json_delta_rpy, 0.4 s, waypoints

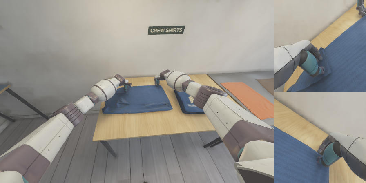R 930 -315 21, 0 1 -100, 100 -1 0, 15, tips 22 40 152, 30 74 153, 6 77 154. L 872 51 31, 0 0 -100, -98 18 -1, 30, tips 21 -33 153, 30 -83 155, 6 -83 155. Base. Head -5 45. Camera 117 -7 745, 70 -6 -71, -9 -100 0

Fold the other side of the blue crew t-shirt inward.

{"right": {"position": {"x": -3.2, "y": -0.7, "z": -2.5}, "rotation": {"roll": 0.0, "pitch": -0.2, "yaw": 0.0}, "grip": 0.06, "thumb": {"thumb_x": 0.0, "thumb_y": 4.1, "thumb_z": 0.5}, "index": {"index_x": 0.0, "index_y": -3.5, "index_z": 0.8}, "middle": {"middle_x": 0.0, "middle_y": -6.4, "middle_z": 0.4}}, "left": {"position": {"x": 0.8, "y": -0.1, "z": 0.4}, "thumb": {"thumb_x": 0.1, "thumb_y": 0.1, "thumb_z": 0.0}, "index": {"index_x": 0.0, "index_y": 0.8, "index_z": -0.3}, "middle": {"middle_x": 0.0, "middle_y": -0.2, "middle_z": -0.4}}}
